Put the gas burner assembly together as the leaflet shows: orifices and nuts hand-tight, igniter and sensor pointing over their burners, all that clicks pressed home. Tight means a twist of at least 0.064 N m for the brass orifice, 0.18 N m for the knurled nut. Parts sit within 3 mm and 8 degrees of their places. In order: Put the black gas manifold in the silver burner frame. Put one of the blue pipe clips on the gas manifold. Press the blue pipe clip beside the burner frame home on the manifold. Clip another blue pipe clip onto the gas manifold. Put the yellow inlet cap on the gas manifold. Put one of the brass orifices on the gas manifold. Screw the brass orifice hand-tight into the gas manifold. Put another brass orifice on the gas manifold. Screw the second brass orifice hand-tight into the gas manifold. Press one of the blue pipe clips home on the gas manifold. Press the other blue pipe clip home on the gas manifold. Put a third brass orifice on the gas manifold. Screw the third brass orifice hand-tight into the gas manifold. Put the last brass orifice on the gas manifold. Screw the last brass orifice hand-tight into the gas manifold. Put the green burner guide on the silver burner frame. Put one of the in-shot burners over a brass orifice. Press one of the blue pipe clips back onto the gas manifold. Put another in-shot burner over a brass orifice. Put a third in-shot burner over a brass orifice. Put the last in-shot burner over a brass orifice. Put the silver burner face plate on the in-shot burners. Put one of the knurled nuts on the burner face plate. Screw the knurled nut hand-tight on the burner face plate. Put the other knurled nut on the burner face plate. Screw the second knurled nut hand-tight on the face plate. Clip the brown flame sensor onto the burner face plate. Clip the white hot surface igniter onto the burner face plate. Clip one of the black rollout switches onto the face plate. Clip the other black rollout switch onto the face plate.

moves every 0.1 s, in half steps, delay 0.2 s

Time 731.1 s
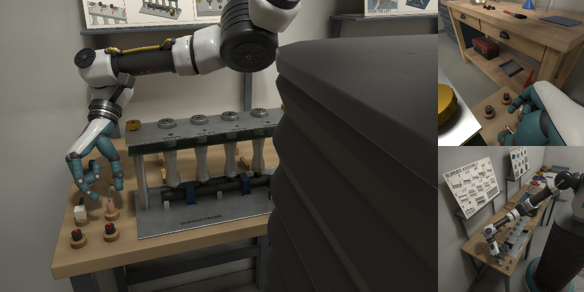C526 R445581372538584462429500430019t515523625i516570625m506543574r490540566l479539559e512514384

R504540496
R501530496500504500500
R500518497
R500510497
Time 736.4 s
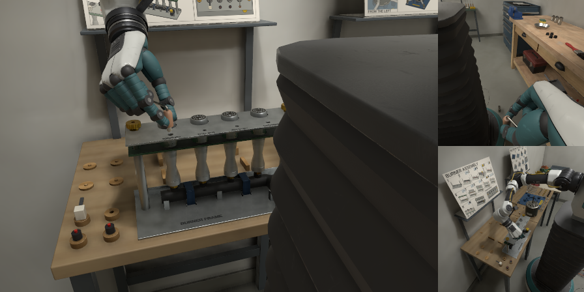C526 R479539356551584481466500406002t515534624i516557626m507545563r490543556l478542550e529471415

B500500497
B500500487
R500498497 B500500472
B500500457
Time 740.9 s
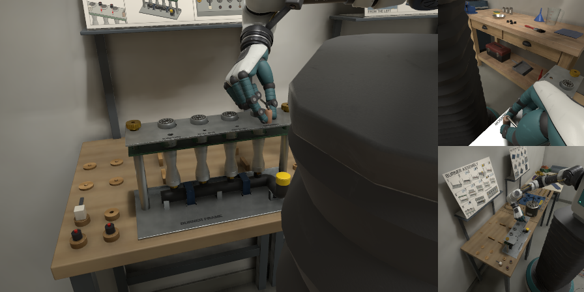C526 R520549383535584458425499434002t516534624i516557626m507545563r490543556l478542550e595492401

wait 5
R500498497500492500500
R498498496500484500500
R497498497500486500500
hold
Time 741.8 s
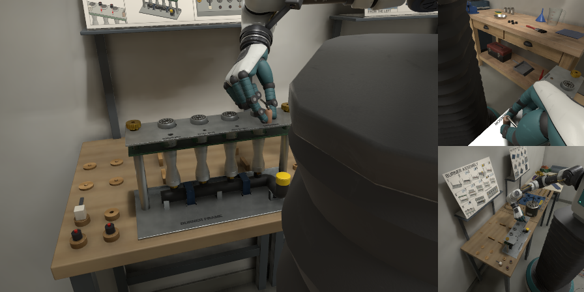C526 R521549383536584459427499432002t516534624i516557626m507545563r490543556l478542550e594493400

R500498497500498500500
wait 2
Rt500507498i501493498
Rt501500500i500499500
Rt500498500i500502500
Rt500496500i500504500
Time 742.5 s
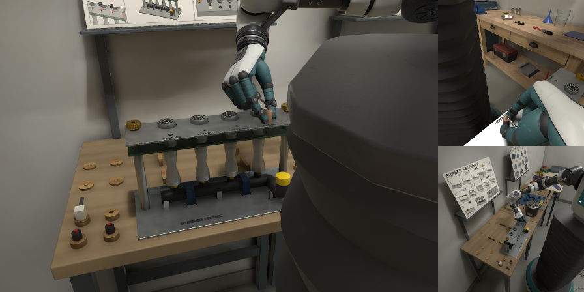C526 R520549383538584461430499428003t516533624i516558626m507545563r490543556l478542550e592497399

Rt499491500i499511499m500500502r500499502l500499501
Rm500497504r501497503l501498505
Rt499494500i499506500m500500505r500498506l500499504
Rt499496500i500501500m500498505r500499504l500500504
Rm500500503l501499504
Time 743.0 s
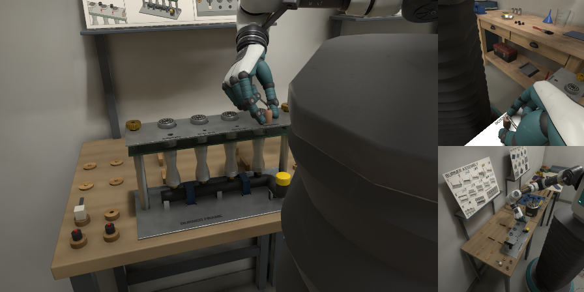C526 R521549383538584461430499428015t516526624i515567625m507544565r490541558l478541552e592497399

Rm500499504r500500502
Rt499498500m500500502r500500502l501499503
Rt498499500m499500502r500500502
Rm499500502r500500502
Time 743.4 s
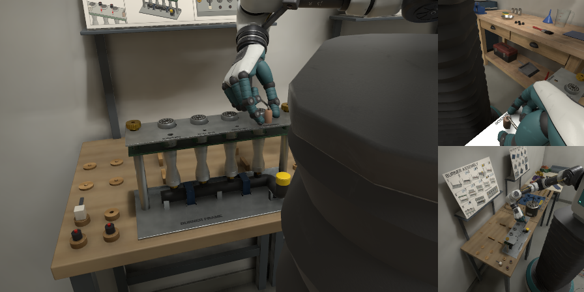C526 R521549383538584461430499428017t516523624i515568625m507542571r490540563l479539558e592497399

R499496499r500500502
R499484499t498500500m500501502
R499468499r500500501
R493448499500502500500t501503500
R482440502500506500500
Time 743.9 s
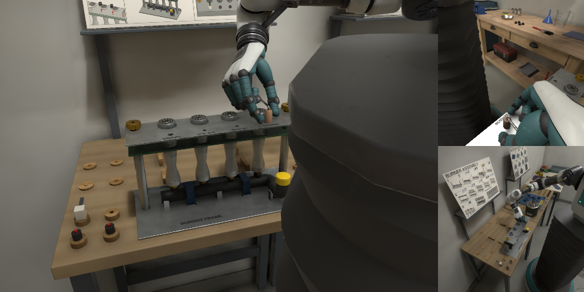C526 R521547383538584461430499428018t514523624i515568625m506543573r490540565l479539559e592496399

R452450510501516501500
R421470519503524503500
R397494524504530504500
R387508525506530503500t500499500i500501500
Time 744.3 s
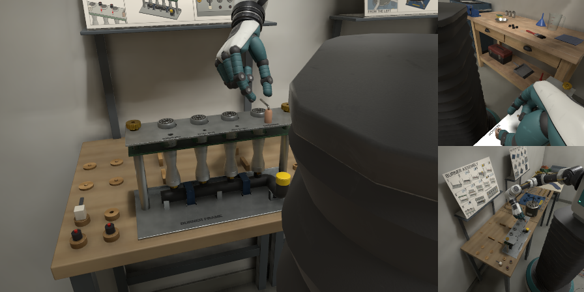C526 R515538384535584459426499433015t515525624i515568625m506543574r490540566l479539559e592488404

R383520524506528503500
R385524522506522503500t500498500i500502500
R386530518506518503500
R384532514509514503500t500498500
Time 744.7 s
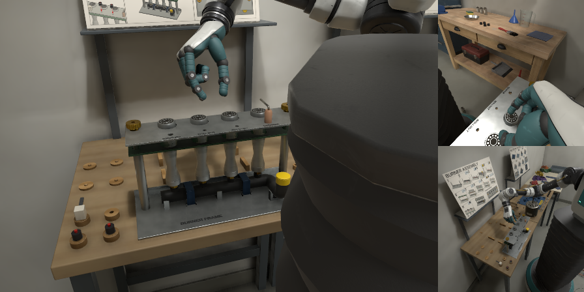C526 R493540389525586456414499449016t515525624i515569625m506543574r490540566l479539559e576507396

R386538507509510503500
R387542500509506503500t500498500i499502500
R392550488509506503500
R398556477509506503500t500498500i500502500
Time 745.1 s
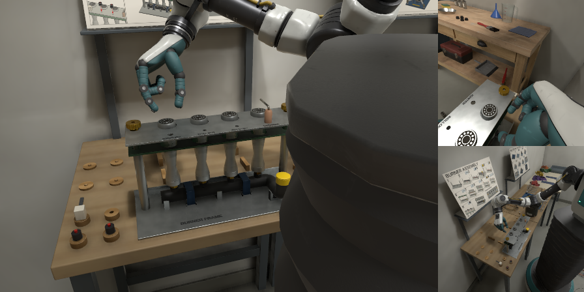C526 R471547392520588457410499456019t515523624i515571625m506543574r490540566l479539559e551517385

R406562462509506503500
R414566451509508503500
R425568439509510503500
R433572431509512503500
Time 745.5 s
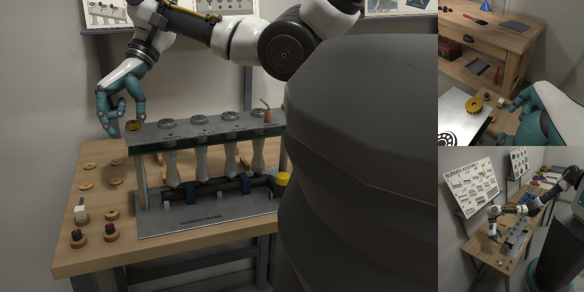C526 R451558388518590459408500460022t515521624i515573626m506543574r490540566l479539559e529516374

R442572428509514503500
R449570429507514504500
R459560436506512503500
R471548447506510503500
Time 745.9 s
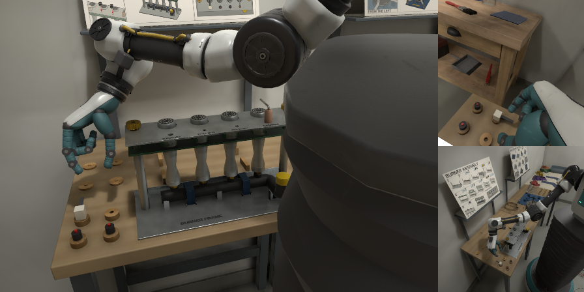C526 R437572375514591462406501467022t515521624i515573626m506543574r490540566l479539559e519516362

R484528468
hold
hold
hold
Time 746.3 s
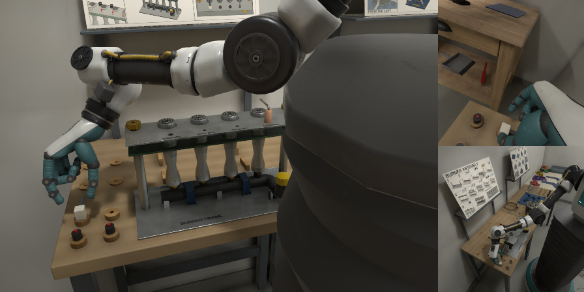C526 R432580367511593464404500472022t515521624i515573626m506543574r490540566l479539559e516516355

hold
hold
R503496497
hold
R503496497
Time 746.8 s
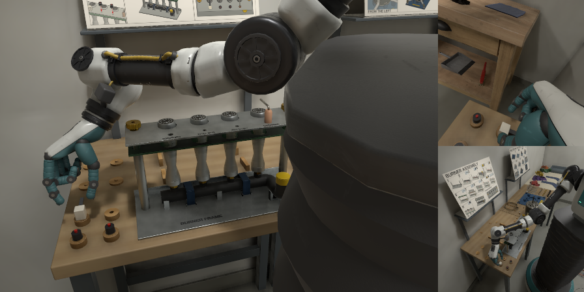C526 R432580367510593464404500473022t515521624i515573626m506543574r490540566l479539559e516516355

hold
hold
R501516499
R501532501
R501538501
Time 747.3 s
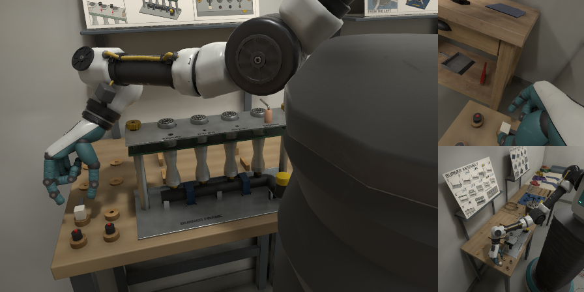C526 R432580367510593464404500472022t515521624i515573626m506543574r490540566l479539559e516516355

R500528500
R500518497
R501510499
hold
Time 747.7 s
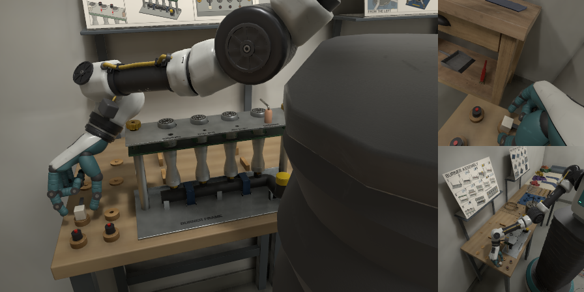C526 R432588367511593464404500472022t515521624i515573626m506543574r490540566l479539559e513513356

hold
hold
R500498497t501504500i500496500
Rt501508499i501492499m500500498r500501498l500500498
Rt500505500i499495500m500500501r500500501l500500501
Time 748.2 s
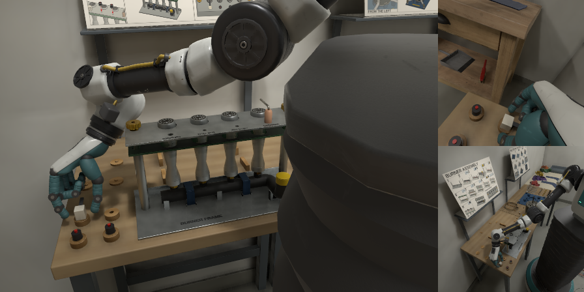C526 R432589368510593464404500472022t515521624i515573626m506543574r490540566l479539559e512512357

Rt500503500i500496500m500500501r500500501l500500501
Rt500502500i500496500
Rt500503500i500495500
Rt500503500i500495500
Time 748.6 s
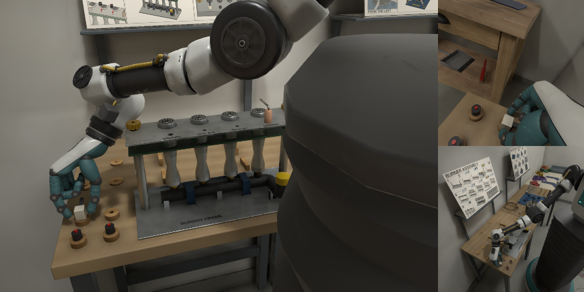C526 R432589368510593464404500472013t515527624i515567625m506543574r490540566l479539560e512512357

Rt500503500i500495500
Rt500503500i501495500
Rt500501500i500499500
Rt500503499i501495498r500500499l500500499
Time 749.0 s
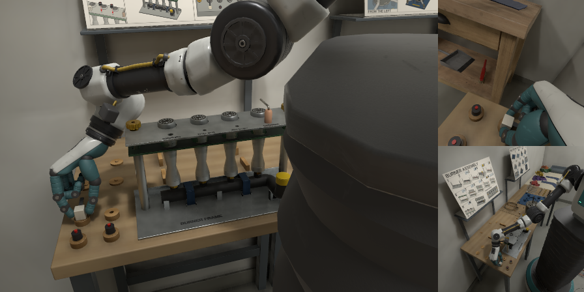C526 R432589368510593464404500472008t515529624i516562626m506543574r490540566l479539560e512512357

Rt500508498i501491497m500500497r500500497l500500497
Rt501512497i502488496l501500497
Rm500500497r500500497
Rt501513496i501488496m500500497r500500497l501501497
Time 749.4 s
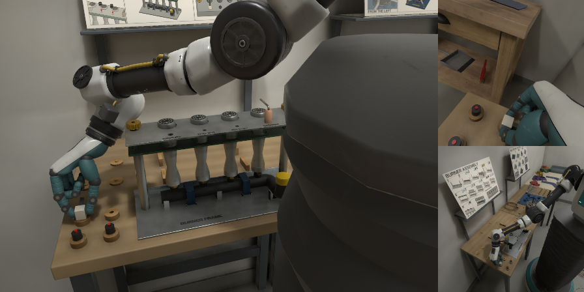C526 R432589368510593464404500472006t515530624i516559625m506543574r490540565l478539559e512512357

R501492499i501488496m500500497r500500497
R500474497i502488496m500500497r500500497l500500498
R500448497m500500497r500500497l500500498
R501416496
